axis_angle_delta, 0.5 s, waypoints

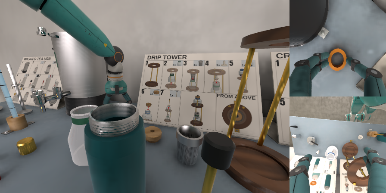R 303 -318 336, 0 0 -100, 0 100 0, 126, tips 0 -75 146, 12 74 147, -12 74 147. L 629 203 20, 12 5 -99, 44 -90 0, 41, tips 0 30 145, 12 -29 146, -12 -29 146. Base. Head 9 17. Camera 195 14 230, 94 14 -30, 15 -99 0

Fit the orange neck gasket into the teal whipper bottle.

left position: -0.6 -0.3 2.2; gripper: 3.9; thumb: 0.0 0.0 -0.1; index: 0.0 0.0 0.0; middle: 0.0 0.2 0.0
